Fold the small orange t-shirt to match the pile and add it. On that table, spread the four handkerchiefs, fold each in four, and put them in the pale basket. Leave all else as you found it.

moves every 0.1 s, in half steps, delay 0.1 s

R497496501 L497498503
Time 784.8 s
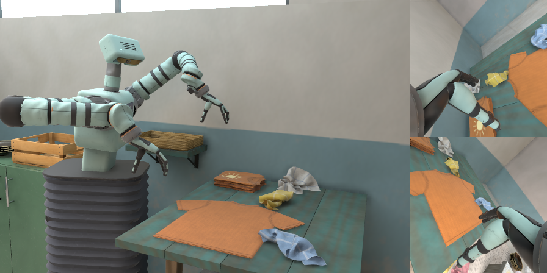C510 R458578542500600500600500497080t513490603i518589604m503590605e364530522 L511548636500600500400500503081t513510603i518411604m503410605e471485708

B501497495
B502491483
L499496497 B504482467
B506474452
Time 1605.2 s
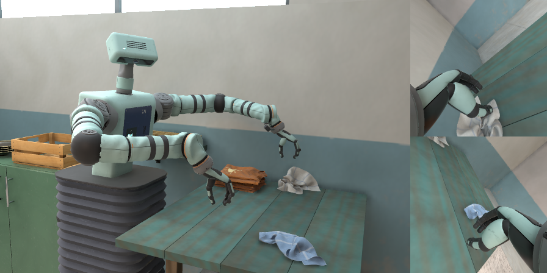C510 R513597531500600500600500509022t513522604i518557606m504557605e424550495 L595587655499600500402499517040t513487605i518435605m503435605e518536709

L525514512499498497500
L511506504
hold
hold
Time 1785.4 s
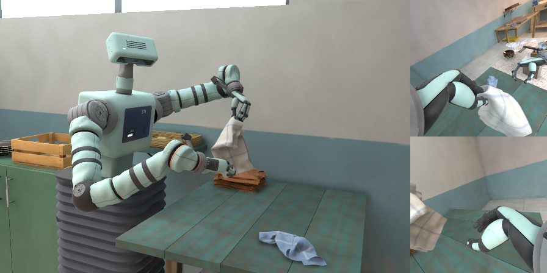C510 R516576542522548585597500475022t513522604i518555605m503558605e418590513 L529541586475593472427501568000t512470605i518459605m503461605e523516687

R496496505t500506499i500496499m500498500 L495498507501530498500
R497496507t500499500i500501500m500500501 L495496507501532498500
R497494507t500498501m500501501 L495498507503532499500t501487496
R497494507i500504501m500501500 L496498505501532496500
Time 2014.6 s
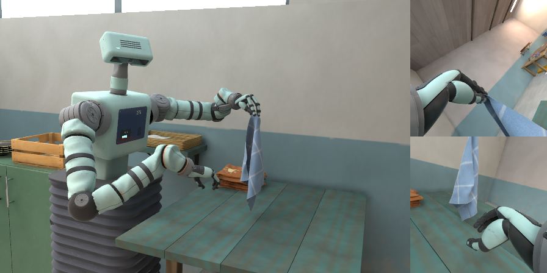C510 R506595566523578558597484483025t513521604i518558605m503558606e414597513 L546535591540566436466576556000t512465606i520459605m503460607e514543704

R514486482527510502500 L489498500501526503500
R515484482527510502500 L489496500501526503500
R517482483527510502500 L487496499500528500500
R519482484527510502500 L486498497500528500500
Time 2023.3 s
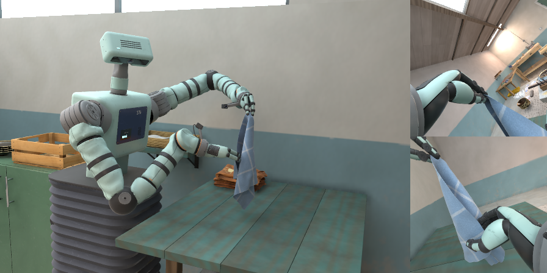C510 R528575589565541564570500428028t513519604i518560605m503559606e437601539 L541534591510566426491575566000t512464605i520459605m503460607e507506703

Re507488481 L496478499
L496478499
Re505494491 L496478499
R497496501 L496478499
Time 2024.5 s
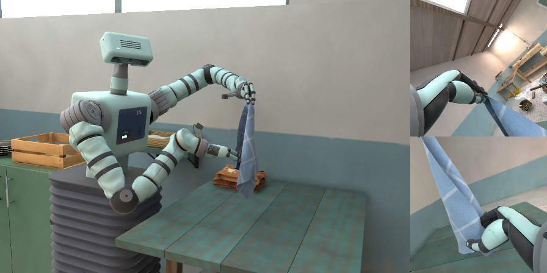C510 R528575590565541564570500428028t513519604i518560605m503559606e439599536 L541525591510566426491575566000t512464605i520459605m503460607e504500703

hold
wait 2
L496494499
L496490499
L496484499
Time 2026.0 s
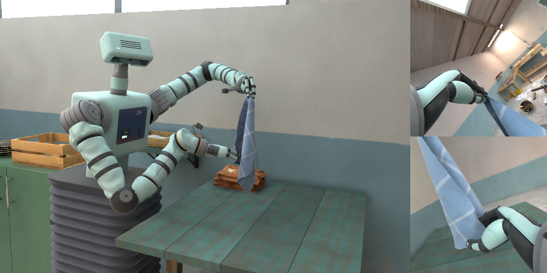C510 R528575589565541564570500428028t513519604i518560605m503559606e439599536 L541519591510566426491575566000t512464605i520459605m503460607e502497702

R499496497t500505500i500496500m500495500
R500496496m500494500
R500498496t500505500i500496500m500494500
R500498496t500504500i500496500m500494500
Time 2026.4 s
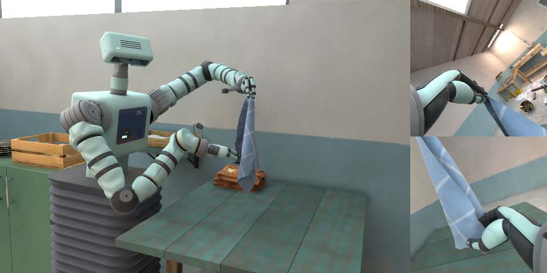C510 R529574589565541564570500428020t513523604i518557605m503555606e439599536 L541519591510566426491575566000t512464605i520459605m503460607e502497702

R500498496t500504500i500496500m500494500
R500498496t500504500i500496500m500494499
R500496496t500504500i500495500m500494499
R500496496t500504500i500495500m500495500
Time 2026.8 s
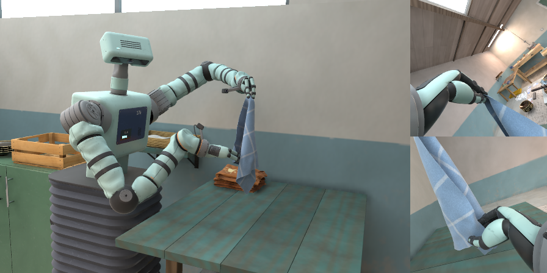C510 R529575588565541564570500428010t513527605i518552605m503547605e439599535 L541519591510566426491575566000t512464605i520459605m503460607e502497702

Rt500505500i500495500m500495500
Rt500505500i500495500m500495500
Rt500505500i500495500m500495500
Rt500505500i500495500m500496500
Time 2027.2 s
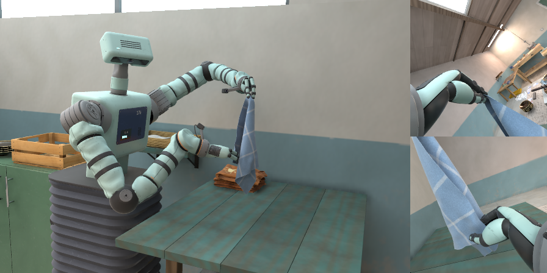C510 R529575588565541564570500428000t513532605i518546606m503541605e439599535 L541519591510566426491575566000t512464605i520459605m503460607e502497702

Rt500506500i500494499
Rt500508499i500493498
Rt500507499i499496499m500497499
Rt500511497i498494498m500495498
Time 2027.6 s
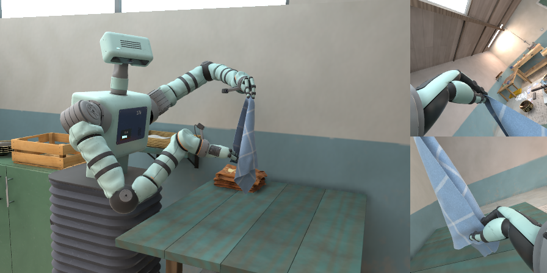C510 R529575588565541564570500428000t513533606i519543606m503541607e439599535 L541519591510566426491575566000t512464605i520459605m503460607e502497702

Rt501515495i498491496m501494497
hold
hold
hold
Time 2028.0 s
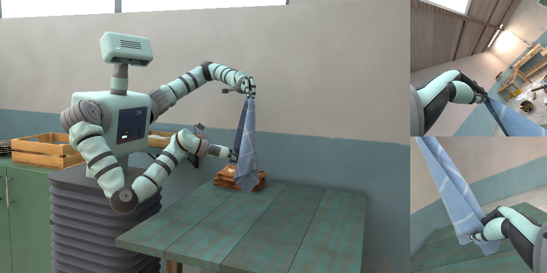C510 R529575588565541564570500428000t513534606i518543606m504540607e439599535 L541519591510566426491575566000t512464605i520459605m503460607e502497702

hold
hold
hold
hold
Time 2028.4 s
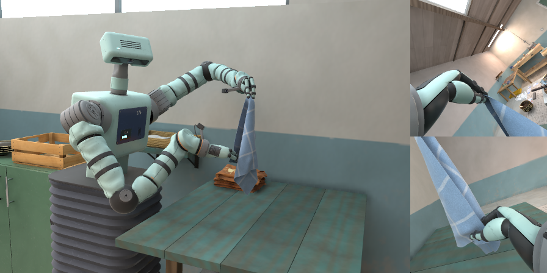C510 R529575588565541564570500428000t513534606i518543606m504540607e439599535 L541519591510566426491575566000t512464605i520459605m503460607e502497702

hold
hold
hold
hold
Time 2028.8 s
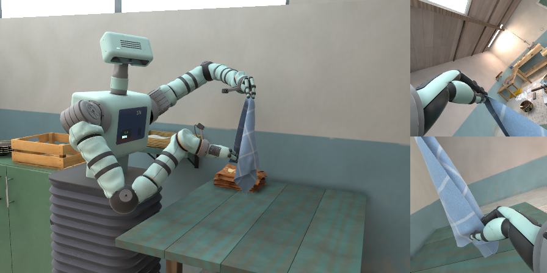C510 R529575588565541564570500428000t513534606i518543606m504540607e439599535 L541519591510566426491575566000t512464605i520459605m503460607e502497702

hold
hold
hold
hold
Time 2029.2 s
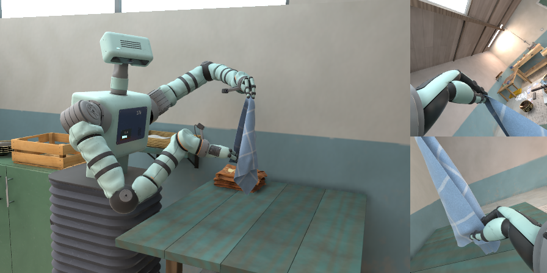C510 R529575588565541564570500428000t513534606i518543606m504540607e439599535 L541519591510566426491575566000t512464605i520459605m503460607e502497702

hold
hold
hold
hold
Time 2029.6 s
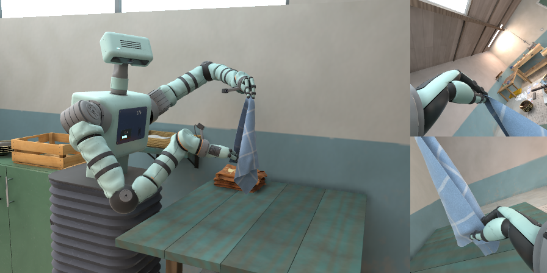C510 R529575588565541564570500428000t513534606i518543606m504540607e439599535 L541519591510566426491575566000t512464605i520459605m503460607e502497702

hold
R498496493495498502500 L499498504502496501500
R499494487490496505500 L503500508504490501500
R502492479485496505500 L511504511506482502500
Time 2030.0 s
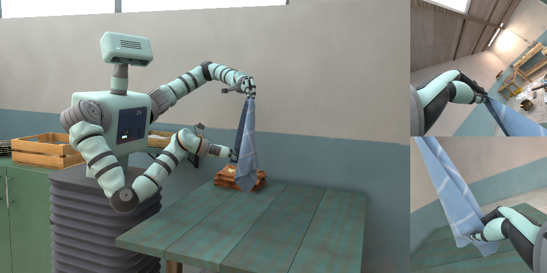C510 R529575586563545563571498430000t513534606i518543606m504540607e440597534 L542520592512567427488574566000t512464605i520459605m503460607e502497703

R506490474480494507500e518470466 L514506514508478501500
R507490471477492508500 L516508515508478501500
R508490469477492508500 L517510511507478503500
R510488469477492508500 L520512510507476503500
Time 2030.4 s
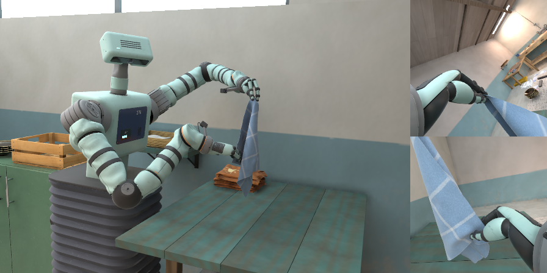C510 R531574580557558557575491434000t513534606i518543606m504540607e443591527 L546523595522572434475570567000t512464605i520459605m503460607e501498706

R512486468477492508500 L520512510507476503500
R512488468477492508500 L520514510507476503500
R512488468477492508500 L520516508507476503500
R515486467477494508500 L521516506506476502500
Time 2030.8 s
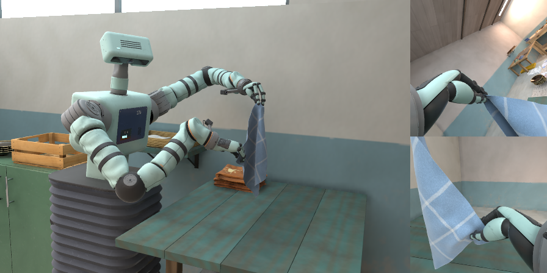C510 R535572573550572549580485441000t513534606i518543606m504540607e447583521 L552527598532576443461565565000t512464605i520459605m503460607e503503707

R516484465477494508500 L524518505506476502500
R519484462479494511500 L528522505504476501500
R522484461479494511500 L531526503503476503500
R523482462479492511500e519450484 L532530502503476503500
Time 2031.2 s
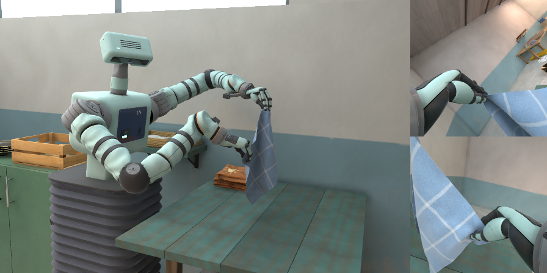C510 R539570565541583538584482448000t513535606i518543606m504540607e451574517 L559533599540579452448562559000t512464605i520459605m503460607e507507704

R523482462479492511500e518450486 L533530498504476501500
R523480462477494510500 L532530495506476502500
R525480465477494510500 L530530495505478504500
R527482470479494509500 L530528495504480506500
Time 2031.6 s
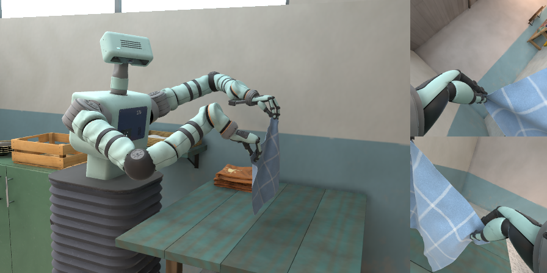C510 R545567556532591525588482456000t512535606i518543606m504540607e456563515 L567540599545581462437558551000t512464605i520459605m503460607e511509698

R528484472482494508500 L528524494508482507500
R529484475482494508500 L527522491513490511500
R529484475484494509500 L528520489515496517500
R529484475484494507500 L528520489516498519500
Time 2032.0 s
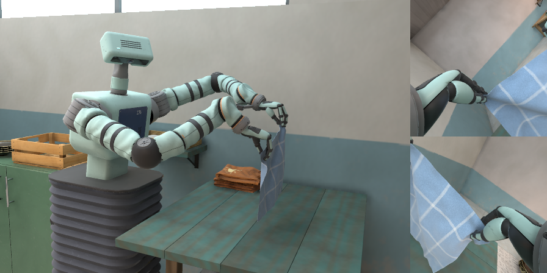C510 R552564549524596514591483463000t512535606i518543606m504540607e460555517 L574547598540588473427548549000t512464605i520459605m503460607e514508690

R528486477484494507500 L528518489514500518500
R530486477484494507500 L528518489514500520500
R530486477484494507500 L528516487515500521500
R531486480484494507500 L527516487516500519500
